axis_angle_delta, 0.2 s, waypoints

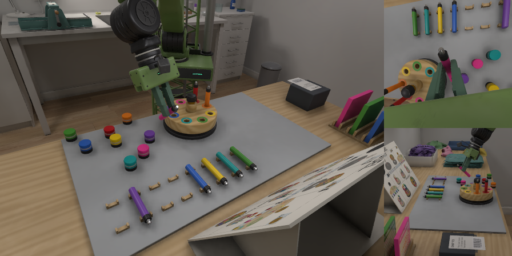R 870 51 121, 25 37 -90, 72 -69 -9, 14. Base. Camera 1386 93 442, -82 3 -57, -1 100 6

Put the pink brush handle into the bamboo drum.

position: -2.7 0.0 0.6; rotation: 0.75 -0.60 0.27 7.5; gripper: 0.0
base: 0.0 0.0 0.0
